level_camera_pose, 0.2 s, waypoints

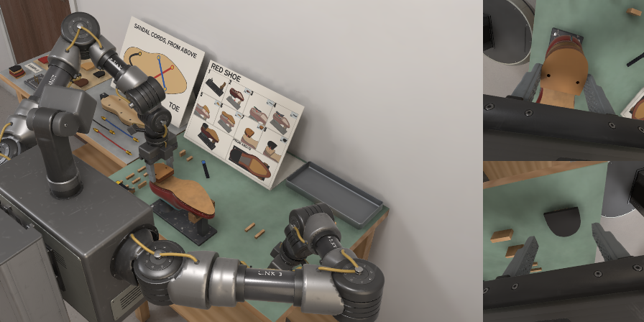R 110 1190 921, -23 95 20, -64 0 -77, 82. L -228 1105 1241, 1 100 0, 64 -1 76, 62. Camera 2063, 1 65 76, 100 -1 0
R528797480477595520436500423082 L443776560501600500564499576062

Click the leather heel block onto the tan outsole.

L443778560501600500564499576052
